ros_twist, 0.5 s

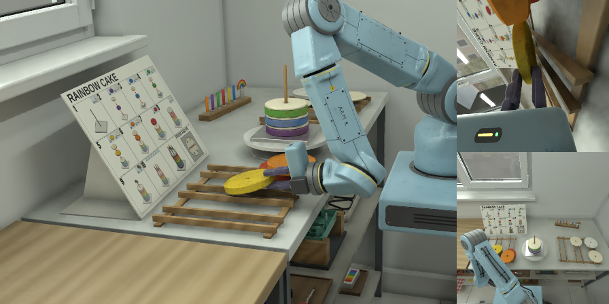R 395 281 47, 97 -9 -21, -21 0 -98, 17. Base. Camera -19 1576 570, 35 -88 -31, -94 -35 -5

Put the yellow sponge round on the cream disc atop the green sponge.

twist: {linear: {x: 0.010, y: -0.005, z: 0.114}, angular: {x: 0.06, y: -0.24, z: 0.04}}
gripper: {position: 0.017}
cmd_vel: {linear: {x: 0.000, y: 0.000}, angular: {z: 0.000}}
